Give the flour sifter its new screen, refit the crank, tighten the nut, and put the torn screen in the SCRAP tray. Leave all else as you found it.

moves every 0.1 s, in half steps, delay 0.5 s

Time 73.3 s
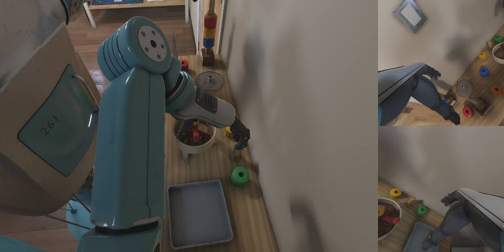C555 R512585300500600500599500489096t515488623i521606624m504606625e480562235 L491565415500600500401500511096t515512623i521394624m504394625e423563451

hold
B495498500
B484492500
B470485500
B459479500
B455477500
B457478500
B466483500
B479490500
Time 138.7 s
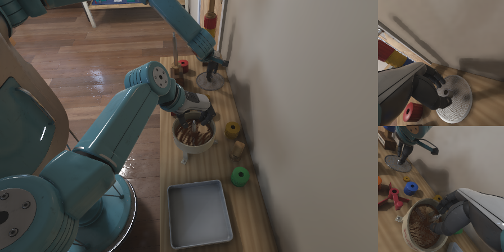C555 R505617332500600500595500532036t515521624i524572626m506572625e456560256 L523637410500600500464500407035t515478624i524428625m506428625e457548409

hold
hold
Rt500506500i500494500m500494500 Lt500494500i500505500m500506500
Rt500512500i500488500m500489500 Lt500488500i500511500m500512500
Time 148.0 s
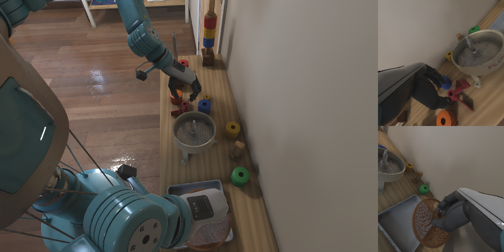C555 R508607268500600500595500532012t515533624i524560625m505561624e441556201 L497624366500600500400500505035t514478624i524428625m506428626e440546427

hold
hold
hold
Lt501494500i500505500m500506500
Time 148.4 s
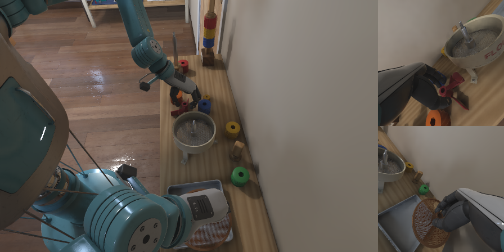C555 R508607268500600500595500532012t515533624i524560625m505561624e441556201 L497634366500600500400500505035t514478624i524428625m506428626e442551425

Lt501488500i500510500m500512500
Lt500488500i500511500m500513500
Lt500491500i500510500m500506499
Lt500502500i500502500m500500499
Lt501492497i499501499m500505497
Lt501485495i499504498m500508497
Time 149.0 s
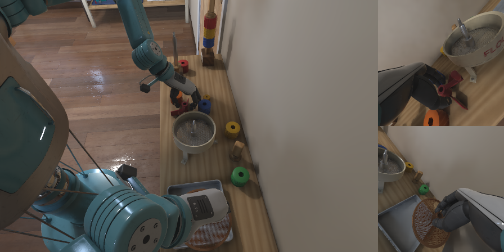C555 R508607268500600500595500532012t515533624i524560625m505561624e441556202 L497635366500600500400500505033t515477624i524429625m506429626e442552425

hold
L500490498t501487496m500508497
L500472498
L500448500i499505498
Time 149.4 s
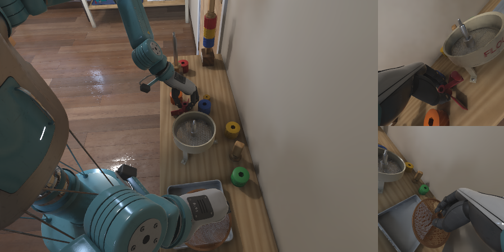C555 R508607268500600500595500532012t515533624i524560625m505561624e441556201 L497635366500600500400500505017t515470625i524439626m506437626e442552425

L500428500m499509497
L500416498
L503412492500498500500t501485495i499506498
L507414477500496500500e509462491
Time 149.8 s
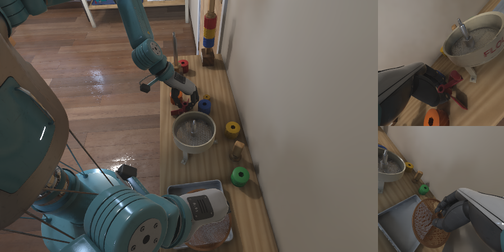C555 R508607268500600500595500532012t515533624i524560625m505561624e441556201 L497634366500600500400500505016t516469624i524438625m507438626e442551425

L511422457500492500500t501484495m500510496e531458473
L516434433500488500500t501483495i498507498e554460450
L520450414500484500500e570466429
L523464402500484500500e576468412
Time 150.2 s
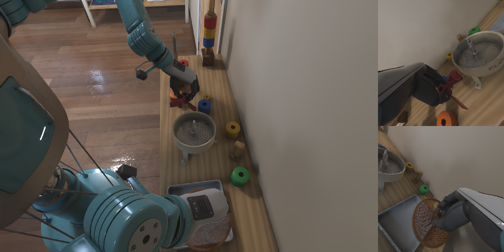C555 R508607268500600500595500532012t515533624i524560625m505561624e441556201 L497620366500600500400500505015t516469624i524439625m506438626e439546428

L524472396500482500500
L522484410500484500500
R500498500500498500500 L513510435500488500500
L508530463
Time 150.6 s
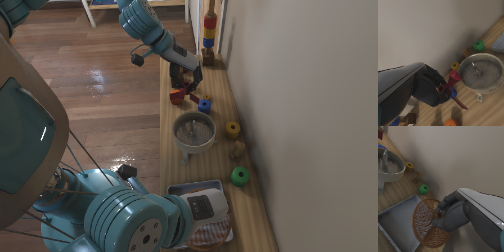C555 R508607268500600500595500532012t515533624i524560625m505561624e441556201 L499604358500600500400500500015t516468624i524439625m506438626e444538423

L504536484
L502530496
hold
hold
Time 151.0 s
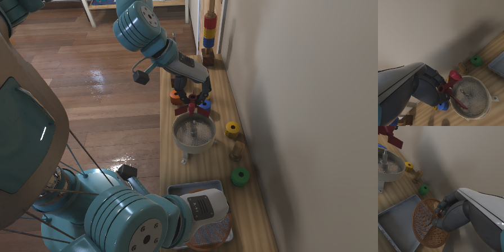C555 R508607268500600500595500532012t515533624i524560625m505561624e441556201 L504598337500600500401500487015t516468624i523438625m506438626e459533403

hold
L498506502
L496514504
L496520504e500502502
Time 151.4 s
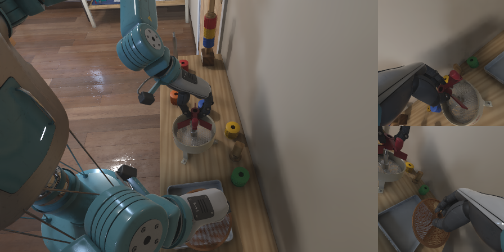C555 R508607268500600500594500533012t515533624i524560625m505561624e441556201 L505604332500600500401500485015t516468624i523438625m506438626e463537397

L498524502
L500526500
L500530500
L500532500
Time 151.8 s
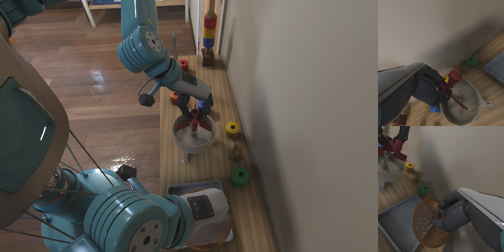C555 R508607268500600500594500533012t515533624i524560625m505561624e441556201 L505605332500600500401500485015t516468624i523438625m506438626e463537398

L500536500
L500532500t500483494
L500526500
hold
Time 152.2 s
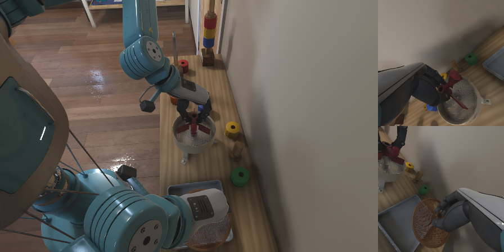C555 R508607268500600500594500533012t515533624i524560625m505561624e441556201 L504610333500600500401500485015t516468624i523438625m506438626e463539397

L500504500
hold
hold
Rt500513496m501495499 Lt500491498i500504499m500506498
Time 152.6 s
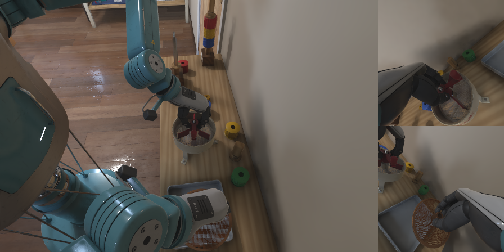C555 R508607268500600500594500533012t515533624i524560625m505561624e441556201 L504617333500600500401500485015t516468624i523438625m506438626e464544396

Lt501500500i500500501m500501500
Lt500501500i500499500m500499500
Lt500501500i499498500m500498500
Lt500501499i500498499m500498499
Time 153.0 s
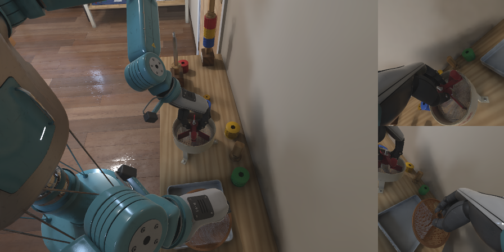C555 R508607268500600500594500533012t515533624i524560625m505561624e441556201 L504618333500600500401500485015t516468624i523438625m506438626e464545396

Lt500502500i500497500m500497500
Lt499508500i500492500m500491500
hold
Li500495500m500495499
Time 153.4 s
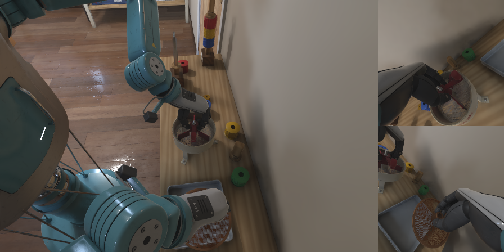C555 R508607268500600500594500533013t514533624i524560625m506561625e441556201 L504618333500600500401500485018t516471625i524437625m506437626e464545396

Rt502513496i498493498m500494497
hold
hold
L500490500
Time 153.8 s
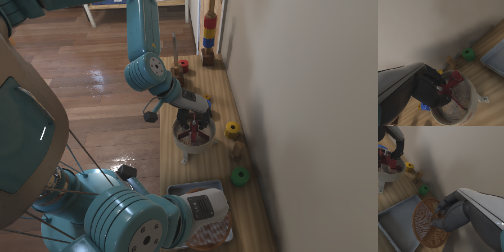C555 R508607268500600500594500533013t514533624i524560625m506561625e441556201 L504618333500600500401500485030t515475624i524431625m506430626e464545396

L500470500e498478504
L500446500e495464506
L500424500500498500500e491454511
L504420515
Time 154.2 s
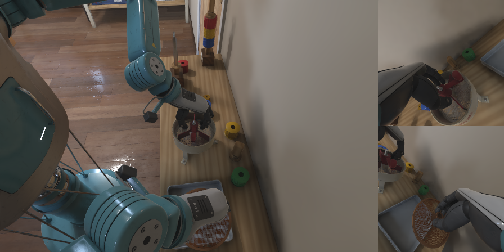C555 R508607268500600500594500533013t514533624i524560625m507561625e441556201 L504618333500600500401500485036t515479624i524428625m506427625e464545396

L510430539500496500500
L518460569500494500500
L526494591500494500500
L528518606500492500500e456510567
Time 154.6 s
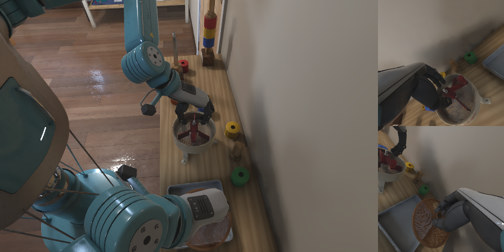C555 R508607268500600500594500533013t514533624i524560625m507561625e441556201 L504610333500600500401500485036t515479624i524428625m506427625e463541397

L528524610500492500500
L528524608500492500500
L528526608500492500500
L527540602500492500500
